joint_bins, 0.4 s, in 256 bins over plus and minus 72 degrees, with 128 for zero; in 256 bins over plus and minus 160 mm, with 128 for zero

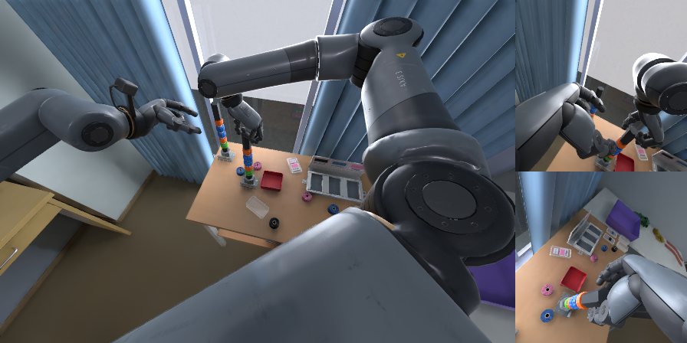R joints 86 61 -86 105 104 -101 -163, 531 -205 331, 15 15 -98, -72 -66 -21, 42, tips 17 17 124, 26 76 125, 6 76 124, -13 40 67. L joints 62 62 -54 110 -102 41 -102, 522 -48 455, -12 -77 -63, -99 7 10, 33, tips 17 -12 124, 27 -80 125, 6 -44 75, -13 -40 67. Torso joints 784. Base. Head -27 56. Camera 113 -33 766, 50 -26 -83, -46 -89 0

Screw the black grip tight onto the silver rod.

128 128 128 128 128 128 127 103 128 130 128 128 127 128 128 126 128 128 128 128 128 128 128 128 128 128 128 89 128 128 128 128 128 128 128 128 128 128 128 128 128 128 128 128 128 128
